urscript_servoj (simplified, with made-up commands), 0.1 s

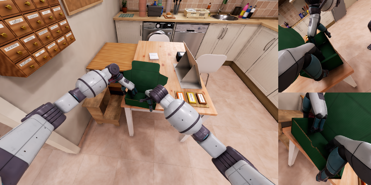R joints 52 25 -45 106 16 -80 35, 688 -39 765, -3 -5 -100, 97 22 -4, 103, tips 21 -3 153, 30 119 155, 6 120 155. L joints 73 31 -52 74 88 -78 -70, 752 126 774, 0 0 -100, 12 99 0, 21, tips 21 -36 152, 29 -77 154, 6 -78 153. Torso joints 466. Base. Head 4 48. Camera 198 6 1425, 67 5 -74, 7 -100 0
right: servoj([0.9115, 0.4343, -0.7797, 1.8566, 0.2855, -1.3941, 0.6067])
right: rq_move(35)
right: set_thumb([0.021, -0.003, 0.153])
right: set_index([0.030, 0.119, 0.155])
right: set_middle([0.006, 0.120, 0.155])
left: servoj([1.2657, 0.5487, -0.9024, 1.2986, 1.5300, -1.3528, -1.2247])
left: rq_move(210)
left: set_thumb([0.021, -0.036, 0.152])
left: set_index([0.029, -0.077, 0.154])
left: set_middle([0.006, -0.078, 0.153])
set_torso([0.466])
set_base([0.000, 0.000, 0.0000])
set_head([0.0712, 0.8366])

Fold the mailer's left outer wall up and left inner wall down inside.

right: servoj([0.9194, 0.4264, -0.7807, 1.8270, 0.3221, -1.4118, 0.5923])
right: rq_move(38)
right: set_thumb([0.021, -0.004, 0.153])
right: set_index([0.030, 0.120, 0.155])
right: set_middle([0.007, 0.117, 0.156])
left: servoj([1.2592, 0.5445, -0.9015, 1.2923, 1.5236, -1.3381, -1.2098])
left: rq_move(213)
left: set_thumb([0.022, -0.039, 0.152])
left: set_index([0.029, -0.078, 0.153])
left: set_middle([0.006, -0.079, 0.152])
set_base([0.000, 0.000, 0.0001])
set_head([0.0729, 0.8364])
